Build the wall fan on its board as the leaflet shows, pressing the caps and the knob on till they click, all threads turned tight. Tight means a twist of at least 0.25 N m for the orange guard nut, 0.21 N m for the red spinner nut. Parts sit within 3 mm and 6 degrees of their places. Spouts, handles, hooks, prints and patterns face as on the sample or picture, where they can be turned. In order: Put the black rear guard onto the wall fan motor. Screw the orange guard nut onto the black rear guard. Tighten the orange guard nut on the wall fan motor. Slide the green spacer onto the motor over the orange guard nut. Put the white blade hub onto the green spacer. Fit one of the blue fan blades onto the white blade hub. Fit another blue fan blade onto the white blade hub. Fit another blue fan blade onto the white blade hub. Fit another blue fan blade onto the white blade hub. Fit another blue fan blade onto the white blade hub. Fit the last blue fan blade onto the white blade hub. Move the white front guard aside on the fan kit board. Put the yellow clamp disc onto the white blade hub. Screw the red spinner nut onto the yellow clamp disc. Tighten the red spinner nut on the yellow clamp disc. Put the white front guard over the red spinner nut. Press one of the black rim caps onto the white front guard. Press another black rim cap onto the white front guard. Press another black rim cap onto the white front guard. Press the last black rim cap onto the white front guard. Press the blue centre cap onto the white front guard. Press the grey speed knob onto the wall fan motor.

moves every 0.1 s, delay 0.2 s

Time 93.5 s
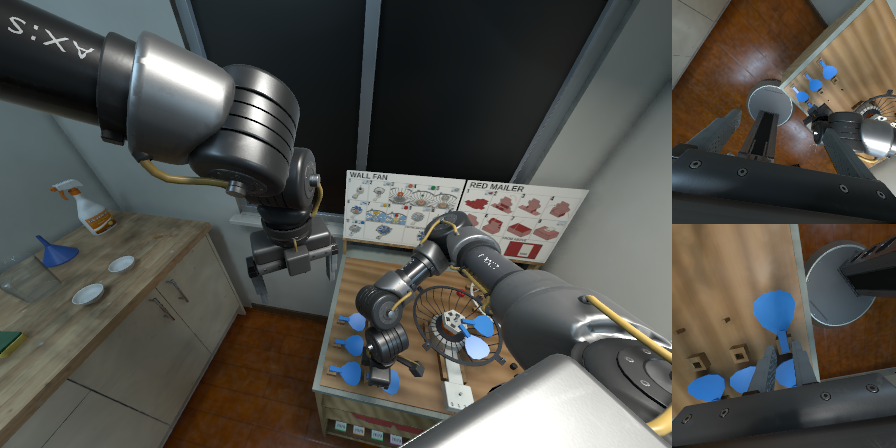C539 R529682306500600500481500402022e571589345 L485586311500600500593500536110e438487276 E478539

R500516500
R500514500
R500509500
hold
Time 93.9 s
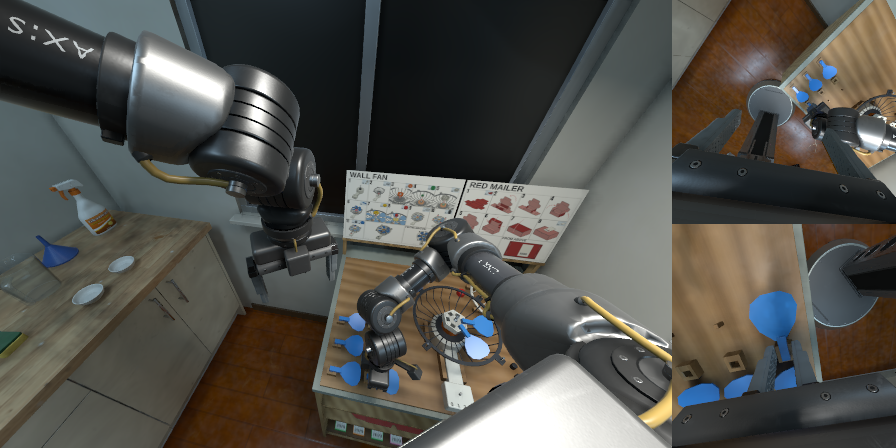C539 R530688306500600500481500402022e572593343 L485586311500600500593500536110e438487276 E478539

hold
hold
R500500500500500499478
hold
hold
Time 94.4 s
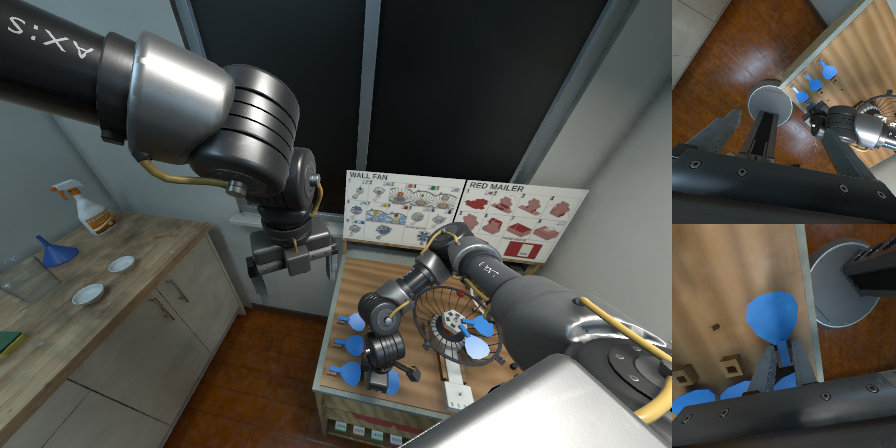C539 R530690306500600500481500402022e572594342 L485586311500600500593500536110e438487276 E478539

hold
hold
hold
R500496500
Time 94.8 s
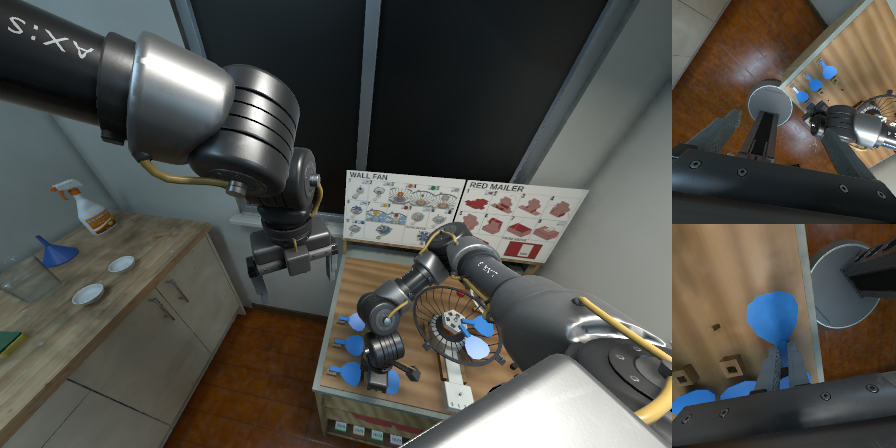C539 R530690306501600500481500402011e572594342 L485586311500600500593500536110e438487276 E478539

R500489500
R500481500500502500500
R500474500500505500500e494481508
R503466502500513500500e497474510
R507457507500523500500e503464512
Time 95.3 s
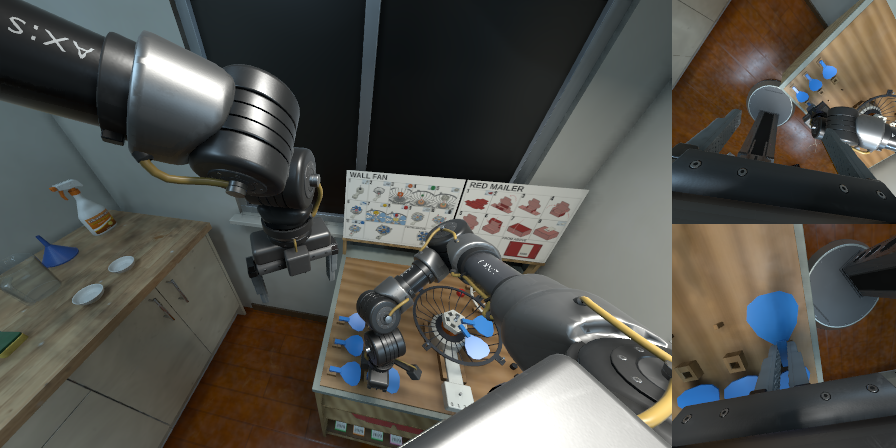C539 R530685306500600500479500402011e571589344 L485586311500600500593500536110e438487276 E478539

R514454515500533500500e518459510
R523458524500539500500e535456505
R531467532500543500500
R536477537500545500500
